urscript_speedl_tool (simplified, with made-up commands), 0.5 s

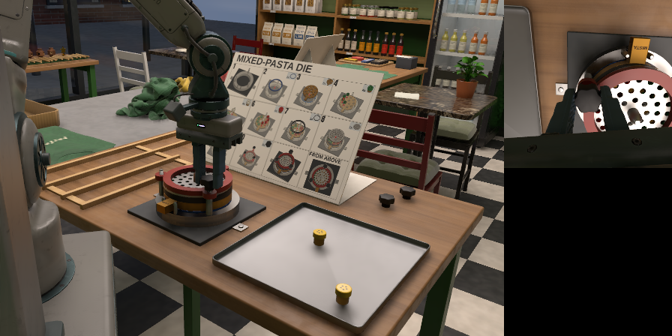R -67 336 803, 0 100 0, -87 0 49, 28. Base. Camera 437, 1 36 93, 100 -3 0

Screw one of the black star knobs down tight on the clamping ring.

speedl(in_tool([0.002, 0.000, 0.000, -0.01, -0.01, 0.00]), a=5)
rq_move(161)
set_base([0.000, 0.000, 0.000])
